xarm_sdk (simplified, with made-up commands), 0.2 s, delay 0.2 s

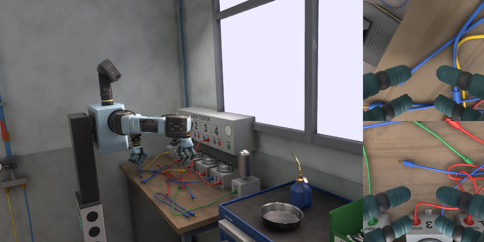R 398 -201 201, -1 0 -100, 1 100 0, 23, tips 18 -20 109, 19 20 109, -19 20 109, -19 -20 109. L 269 293 76, -1 0 -100, 84 54 0, 23, tips 19 20 109, 19 -20 109, -19 -20 109, -19 20 109. Base. Camera -234 -1498 674, 42 89 -17, 89 -44 -7
right.set_servo_cartesian([397.7, -201.2, 200.5, -179.8, -0.5, 179.6])
right.set_gripper_position(177)
right.move_thumb(18.5, -19.6, 109.3)
right.move_index(18.6, 19.8, 109.0)
right.move_middle(-18.6, 19.6, 109.1)
right.move_ring(-18.6, -19.6, 108.9)
left.set_servo_cartesian([268.7, 292.9, 76.2, -179.8, -0.3, 122.9])
left.set_gripper_position(177)
left.move_thumb(18.6, 19.8, 109.1)
left.move_index(18.6, -19.7, 109.0)
left.move_middle(-18.6, -19.8, 109.1)
left.move_ring(-18.6, 19.6, 108.8)
base.move(0.0, 0.0, 0.0)

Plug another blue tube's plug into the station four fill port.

right.set_servo_cartesian([397.6, -201.4, 200.4, -179.8, -0.6, 179.6])
right.set_gripper_position(175)
right.move_thumb(18.5, -19.5, 109.3)
right.move_index(18.6, 20.4, 109.2)
right.move_middle(-18.6, 19.5, 109.2)
right.move_ring(-18.6, -20.1, 109.0)
left.set_servo_cartesian([267.0, 234.9, 69.0, -179.6, -0.3, 81.8])
left.set_gripper_position(174)
left.move_thumb(18.6, 19.7, 108.3)
left.move_index(18.6, -19.7, 109.5)
left.move_middle(-18.6, -19.8, 109.6)
left.move_ring(-18.6, 19.4, 108.5)
base.move(0.1, 0.0, 0.0)
